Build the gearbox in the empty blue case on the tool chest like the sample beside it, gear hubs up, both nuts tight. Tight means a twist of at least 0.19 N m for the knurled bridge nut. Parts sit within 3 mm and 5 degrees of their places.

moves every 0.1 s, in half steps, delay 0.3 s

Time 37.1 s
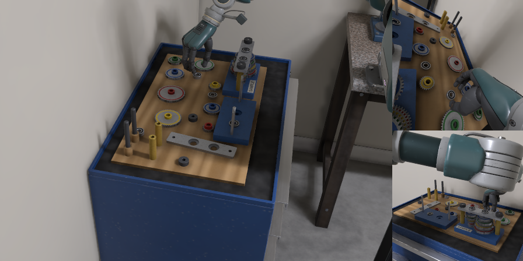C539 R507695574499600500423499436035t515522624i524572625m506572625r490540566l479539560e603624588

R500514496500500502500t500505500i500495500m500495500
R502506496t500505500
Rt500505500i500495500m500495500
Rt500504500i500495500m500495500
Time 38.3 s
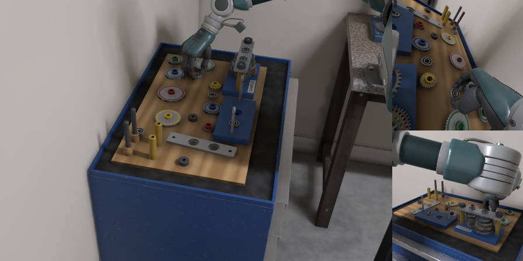C539 R507701573499600499423499436021t515529624i524566625m506565624r491540563l479539557e601627587

R532440440i499493498r499500497l500500498e533468514
R541438423e539466515
R548438413r500501497l500501498e539470513
R548440411
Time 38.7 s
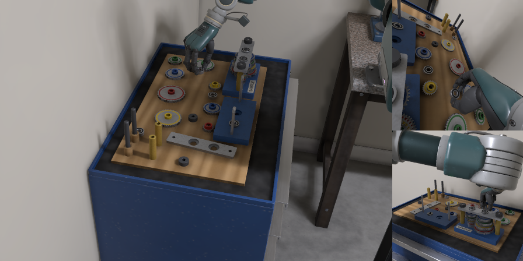C539 R509694570499600500423499436021t515529624i524566626m506565624r491540561l480539555e605623589

R548442409
R546444409
R551452405r499501499l500501499
R551468403
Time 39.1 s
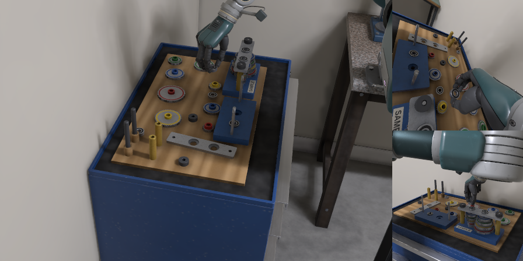C539 R519680551499600500423499436021t515529624i524565625m506565624r491541557l479540552e612617592

R551504407
R546540417498500500500
R534574440r500502499l500501500
R521586463
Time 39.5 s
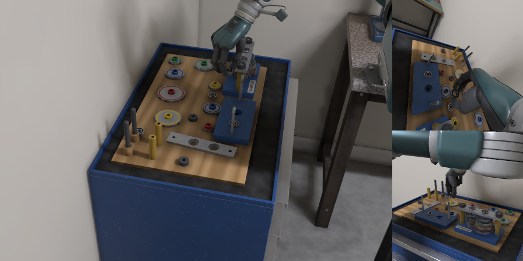C539 R529672532499600500423499436021t515529624i524565625m506565624r490541556l478541551e616614592

R511576483
R505554492
R502528496
hold
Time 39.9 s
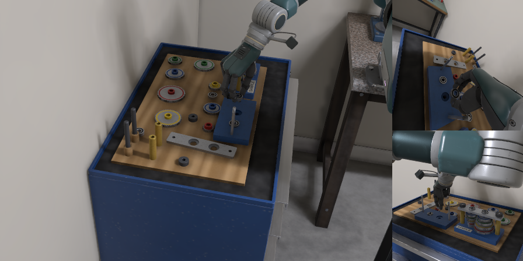C539 R535687521499600499423499436021t515529624i524565625m506565624r490543556l478542551e613619591

hold
R502500498
R504508500e500494500
R508518501
R506518500
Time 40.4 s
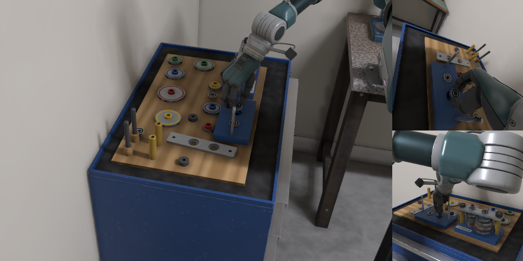C539 R535693521499600499423499436021t515529624i524565625m506565624r490543556l478542551e612622591

R504514498
hold
R502502496
hold
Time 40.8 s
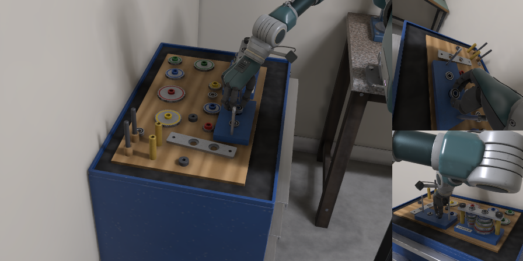C539 R536696521499600499423499436021t515529624i524565625m506565624r490543556l478542551e612622591

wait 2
R504500496t500508498i499495498m500497499
Rt500503500i500498500m500499500
Rt500499500i500501500m500501500
R502498496t500499500i500501500m500501500
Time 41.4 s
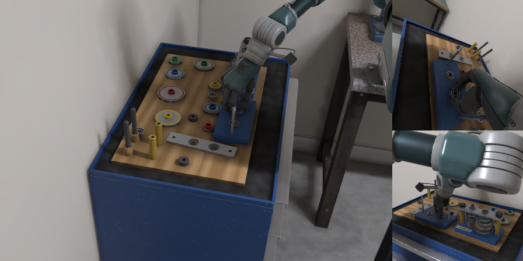C539 R536697521499600499423499436021t515529624i524565625m506565624r490543556l478542551e611622591

Rt500498500i500502500m500502500
hold
hold
R498498496i500502500r500498502l500499502
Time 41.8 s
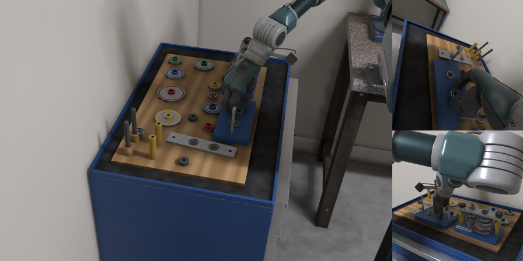C539 R536697521499600499423499436025t514527624i524567625m506566625r490543556l478542551e612622591

R496498494i500501500m500501500r500499504
R497498492t501499500r500498507l501498505
R497498492l500499503
Rr500500504
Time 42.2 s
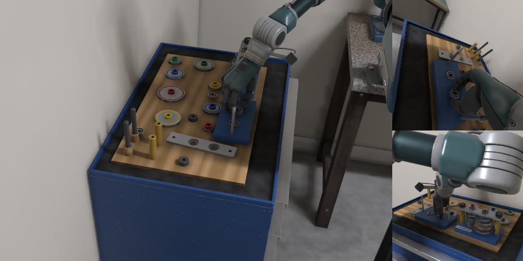C539 R536696521499600499423499436027t514526624i524569626m506567625r490542557l478541552e611622591

Rt500497501i500503500m500503501r500500502l500500502
R506500500r500499503
R508500503t500497500i500502500
Rm500501500r500500502l500500502
